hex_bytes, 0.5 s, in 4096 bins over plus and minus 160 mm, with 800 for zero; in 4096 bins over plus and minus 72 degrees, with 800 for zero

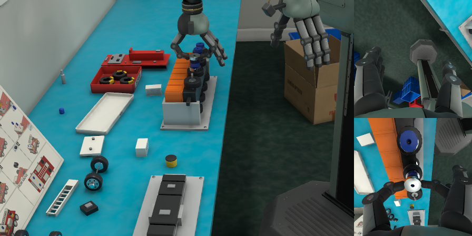R 8 644 1513, -1 100 -1, 99 1 -15, 29, tips 0 -25 128, 23 86 141, 0 22 130, -23 82 143. L 236 489 1164, 0 100 0, -49 0 87, 126, tips 0 76 145, 23 -74 147, 0 -74 147, -23 -74 147. Base. Camera 808, -3 49 87, 100 7 0

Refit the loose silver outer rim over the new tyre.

48F80C7C9800800800E3A8008008008007B08218008008008007EB7FC8067F8804800800800000800800800800800800800800800800800800800800800
